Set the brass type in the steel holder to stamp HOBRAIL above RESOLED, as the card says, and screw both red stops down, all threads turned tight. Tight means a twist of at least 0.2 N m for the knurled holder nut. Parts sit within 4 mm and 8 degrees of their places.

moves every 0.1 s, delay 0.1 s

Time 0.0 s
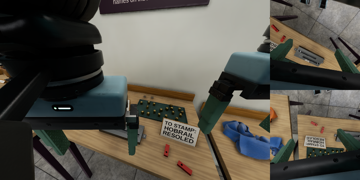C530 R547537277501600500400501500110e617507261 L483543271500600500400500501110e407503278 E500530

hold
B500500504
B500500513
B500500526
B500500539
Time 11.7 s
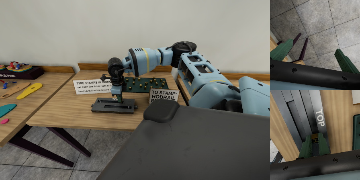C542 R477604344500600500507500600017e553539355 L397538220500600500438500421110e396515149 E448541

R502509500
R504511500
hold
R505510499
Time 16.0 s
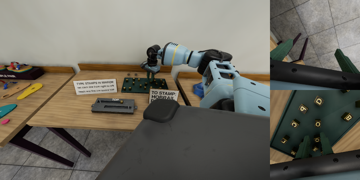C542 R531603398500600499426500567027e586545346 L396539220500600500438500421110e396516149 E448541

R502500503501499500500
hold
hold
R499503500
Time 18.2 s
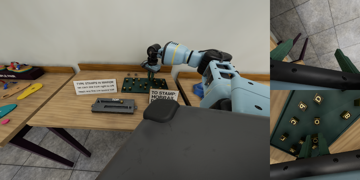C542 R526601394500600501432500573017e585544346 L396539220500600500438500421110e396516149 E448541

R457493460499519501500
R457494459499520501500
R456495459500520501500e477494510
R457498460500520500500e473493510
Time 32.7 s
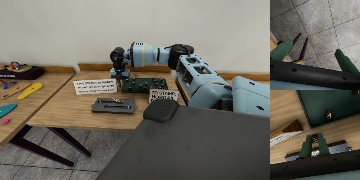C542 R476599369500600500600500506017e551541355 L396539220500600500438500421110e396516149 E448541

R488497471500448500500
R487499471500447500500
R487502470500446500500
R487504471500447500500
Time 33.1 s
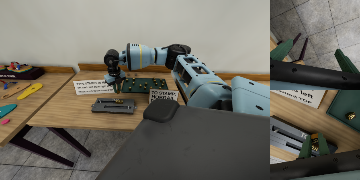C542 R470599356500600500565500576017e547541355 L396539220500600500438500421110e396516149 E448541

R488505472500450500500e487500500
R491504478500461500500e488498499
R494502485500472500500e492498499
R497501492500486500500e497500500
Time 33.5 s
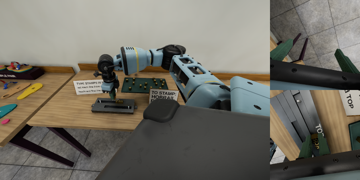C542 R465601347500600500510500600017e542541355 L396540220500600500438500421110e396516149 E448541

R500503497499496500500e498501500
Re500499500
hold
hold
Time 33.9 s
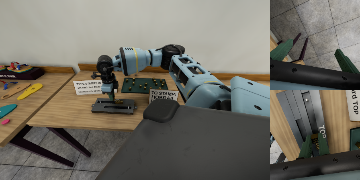C542 R466601345500600499506501600017e542541355 L396539220500600500438500421110e396516149 E448541

R500499501501500500500
R500500500
R500502500
R499504501
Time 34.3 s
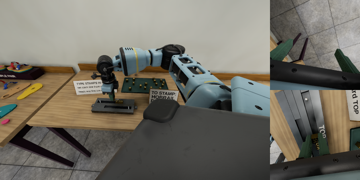C542 R466601346500600500506500600017e542541355 L396539220500600500438500421110e396516149 E448541

R499508501
R499511501
R500513501
R501513500
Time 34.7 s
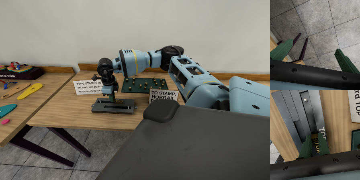C542 R465605346500600500506500600017e541543355 L396539220500600500438500421110e396516149 E448541

R501510500
R503507500
R503504500
R503502500
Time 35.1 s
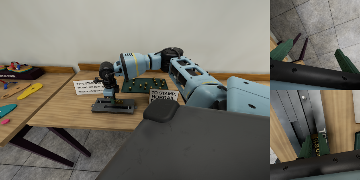C542 R466608346500600500506500600017e542544355 L396539220500600500438500421110e396516149 E448541

hold
hold
hold
R500500501500500500510
hold
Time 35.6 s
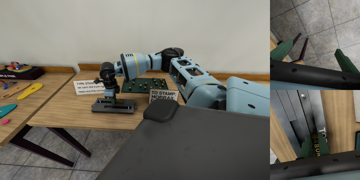C542 R467609346500600500506500600019e542544355 L396539220500600500438500421110e396516149 E448541

R500500500
hold
R501495501
R502486503500501500500
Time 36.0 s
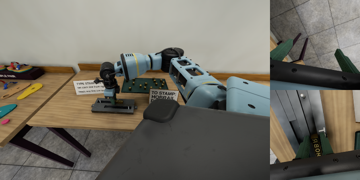C542 R467608346500600500506500600027e543544355 L396539220500600500438500421110e396516149 E448541

R508481512500506500500
R517484526500512500500
R526489539500517500500
R531493546500520500500
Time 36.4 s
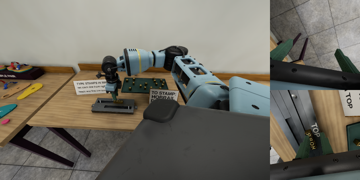C542 R472601354500600500519500598027e550542355 L396539220500600500438500421110e396516149 E448541

R533499549500521500500
R532505548500521500500e521501498
R528508541500518499500e515499498
R519506528500512500500
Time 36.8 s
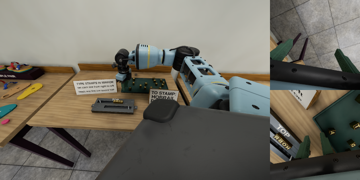C542 R486602375500600500548500588027e560542354 L396539220500600500438500421110e396516149 E448541

R510504516500507500500
R503503506501503500500
R500501501
hold
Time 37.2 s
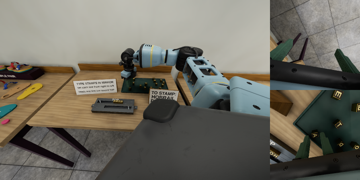C542 R490603381500600500556500583027e562543354 L396539220500600500438500421110e396516149 E448541

hold
R500503500
R500506499
R500511499
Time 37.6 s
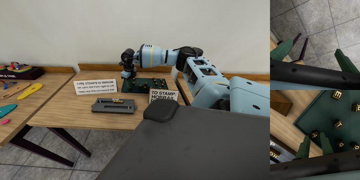C542 R490604381500600500556500583027e562543354 L396539220500600500438500421110e396516149 E448541

R500515500
R500513500500501500500
R500509500500501500473
R500504500
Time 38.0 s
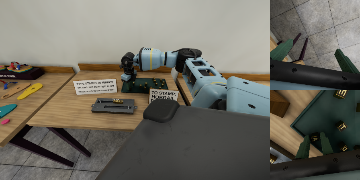C542 R490610380500600500557500582027e561545354 L396539220500600500438500421110e396516149 E448541

hold
hold
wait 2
R500499500
R500493500
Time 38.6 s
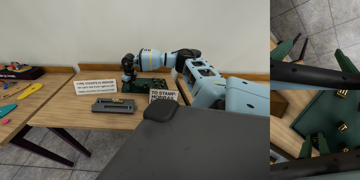C542 R490610380500600500557500582017e561545354 L396539220500600500438500421110e396516149 E448541

R499485499
R497479497500498500500
R494478492500496500500
R483480479500491500500
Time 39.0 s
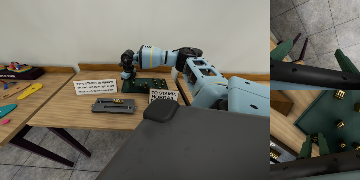C542 R488602379500600500554500584017e561543354 L396539220500600500438500421110e396516149 E448541

R473485466499485499500
R466490458499481499500e473494503
R463494455500480500500e471493502
R463500454500480501500e468496501
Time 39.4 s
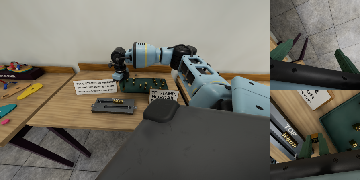C542 R475597362500600500531500595017e551540355 L396539220500600500438500421110e396516149 E448541

R465505456500480500500
R473507466500485500500
R480505476499490500500
R491503488499495501500
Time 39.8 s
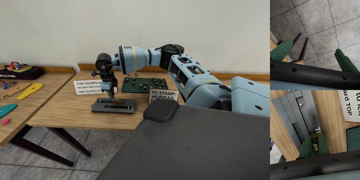C542 R463600347501600500508500600017e539541355 L396539220500600500438500421110e396516149 E448541

R497501496500498501500
hold
hold
R501503501
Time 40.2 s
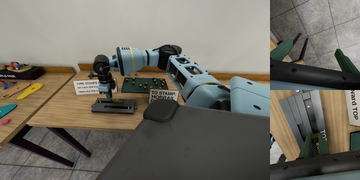C542 R462600346500600500506500600017e538541355 L396539220500600500438500421110e396516149 E448541

R501507502
R501512501
R500514501
R500514500
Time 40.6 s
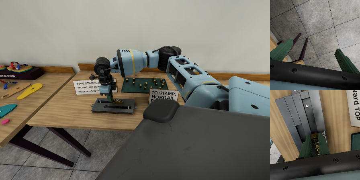C542 R462605346500600500506500600017e538543355 L396539220500600500438500421110e396516149 E448541

R500512500500499500500
R502510500
R503506500
R503503500
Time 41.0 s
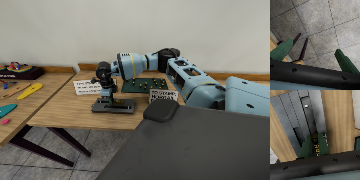C542 R463608346500600500505500600017e539545355 L396539220500600500438500421110e396516149 E448541

R503502500
hold
hold
hold
R501502501500500499510
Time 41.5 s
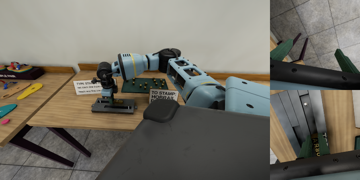C542 R463608346499600500505500600017e539545355 L396539220500600500438500421110e396516149 E448541

hold
hold
hold
R501495500
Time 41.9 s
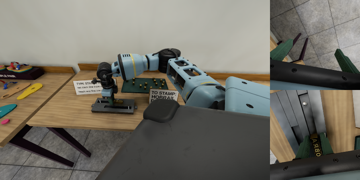C542 R463609346500600500505500600027e539545355 L396539220500600500438500421110e396516149 E448541

R502486502500499500500
R511483510500495500500
R524488521500489500500
R535493530500484500500e537495500
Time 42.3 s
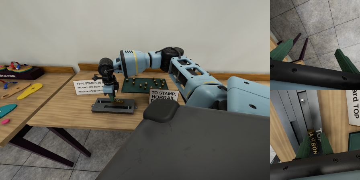C542 R469603351500600500497500600027e545543355 L396539220500600500438500421110e396516149 E448541

R541494536500481500500
R544494538500480500500
R546495539500479500500
R545494539501479500500
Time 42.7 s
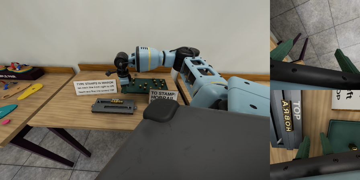C542 R487602367500600500468500595027e563544354 L396540220500600500438500421110e396516149 E448541

R546496539501479499500
R545499539500479499500
R545500539500479499500
R546502539501479499500
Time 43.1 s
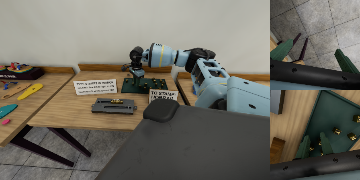C542 R507601384500600500440500580027e576544350 L396540220500600500438500421110e396516149 E448541

R545504538501479500500
R544505538500479500500
R545505539500479499500
R543505537501480499500
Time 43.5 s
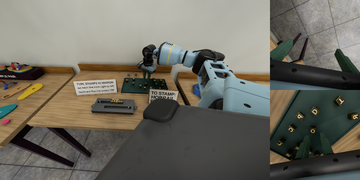C542 R527603401500600500418500557027e582545348 L396540220500600500438500421110e396516149 E448541

R538504532501482499500
R528503524500486500500
R514501513500493500500
R505500505501497499500
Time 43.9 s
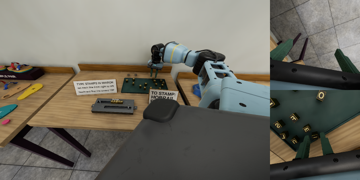C542 R539604412499600499408500540027e582546348 L396540220500600500438500421110e396516149 E448541

hold
R500500500500500500500
hold
hold
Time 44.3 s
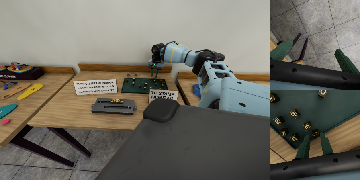C542 R539604412500600500408500539027e582546348 L396540220500600500438500421110e396516149 E448541

R500503500
R500507499
R500512499
R500515500
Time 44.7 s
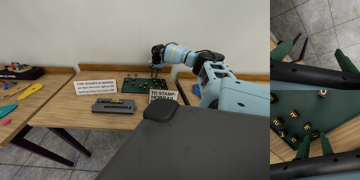C542 R540607412500600500408500539027e582546348 L396540220500600500438500421110e396516149 E448541

R500513500
R500509500500500500473
R499504500
hold
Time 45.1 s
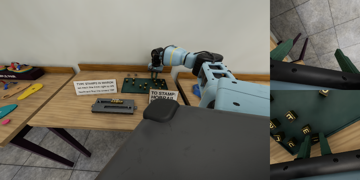C542 R539611412500600500408500540017e581547348 L396540220500600500438500421110e396516149 E448541

hold
R500501500
hold
R500500500
R500493500
R499486500
R497480498500502500500
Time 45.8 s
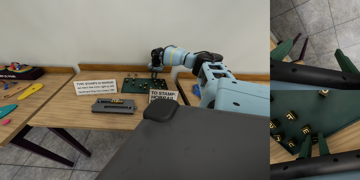C542 R539609412500600500408500539017e582547348 L396540220500600500438500421110e396516149 E448541

R492479493500504500500
R479485483500509500500
R466492474500514500500
R458494467500517500500
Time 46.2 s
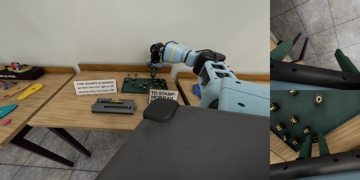C542 R533602407500600500413500549017e582546348 L396540220500600500438500421110e396516149 E448541

R455494464500519501500
R454494463499520501500
R453494462499520501500e483498507
R454495463500520500500e479496508
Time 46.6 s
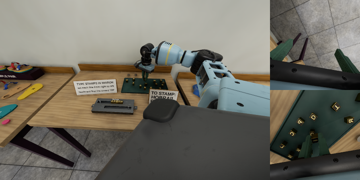C542 R513599391500600500430500571017e577546350 L396540220500600500438500421110e396516149 E448541

R454497463500521500500
R453499462499521501500
R453500462499520501500
R454503463499520500500
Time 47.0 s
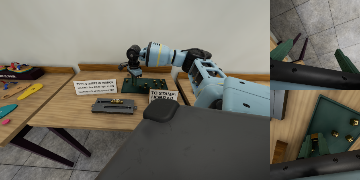C542 R493598374500600500455500589017e565545354 L396540220500600500438500421110e396516149 E448541

R454504463500520500500e461499506
R453504462500520501500
R454504463500520501500
R457504465499519500500
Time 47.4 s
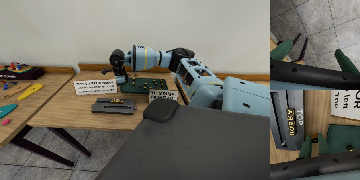C542 R473600358500600500483500599017e547546355 L396540220500600500438500421110e396516149 E448541

R461503469499517500500
R474502479500512501500
R487501489500506501500
R496500496500503500500
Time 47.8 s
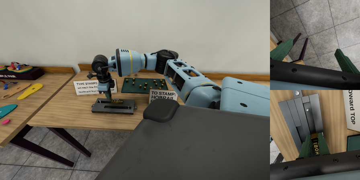C542 R459601347500600500504500600017e535547354 L396540220500600500438500421110e396516149 E448541

R499500500500501500500
hold
hold
R500503501
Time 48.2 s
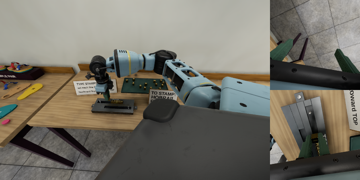C542 R458601346500600500506500600017e534547354 L396540220500600500438500421110e396516149 E448541

R500507501
R500511501
R500514500e500502500
R500514500
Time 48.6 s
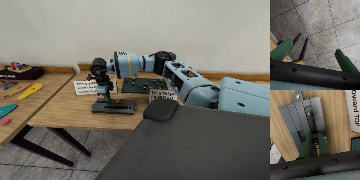C542 R458606347500600500506500600017e534548354 L396540220500600500438500421110e396516149 E448541

R500511500
R502509500
R503506500
R503503500
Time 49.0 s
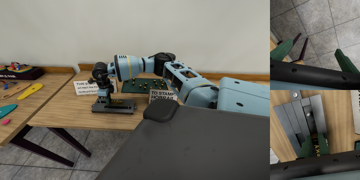C542 R458609347500600500506500600017e535549354 L396540220500600500438500421110e396516149 E448541

R503503501
hold
hold
R502503501500500499510
hold
